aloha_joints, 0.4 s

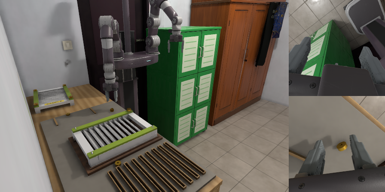R joints 36 30 39 105 -3 3 11, 314 -373 85, 4 -3 -100, 69 72 0, 47. L joints 5 4 -6 133 0 49 -50, 327 210 354, 0 0 -100, -71 -70 0, 94. Torso joints 847. Base. Camera 1368 -841 592, -75 53 -39, 58 81 -2
[0.083, 0.067, -0.100, 2.319, 0.004, 0.856, -0.876, 1.00, 0.627, 0.518, 0.681, 1.838, -0.051, 0.056, 0.185, 0.50, 0.847, 0.000, 0.000, 0.000]

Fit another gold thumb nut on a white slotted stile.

[0.083, 0.068, -0.100, 2.319, 0.004, 0.856, -0.875, 1.00, 0.652, 0.478, 0.835, 1.854, -0.105, -0.321, 0.079, 0.50, 0.847, 0.000, 0.000, 0.000]
